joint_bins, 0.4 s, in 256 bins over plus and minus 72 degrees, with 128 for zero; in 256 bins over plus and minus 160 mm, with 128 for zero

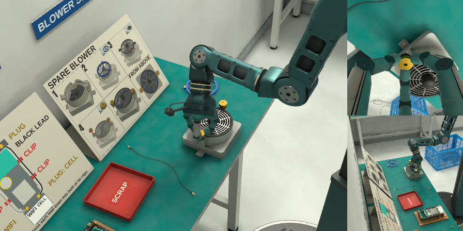R joints -22 6 89 40 -106 77, 342 181 93, 0 1 -100, 67 -74 -1, 20, tips 0 -18 152, 16 9 152, -16 9 153. Torso joints 837. Camera -400 712 1076, 61 -36 -70, -57 -82 -7

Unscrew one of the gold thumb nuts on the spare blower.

127 130 126 126 123 121 9 128 128 128 128 128 128 128 128 128 128
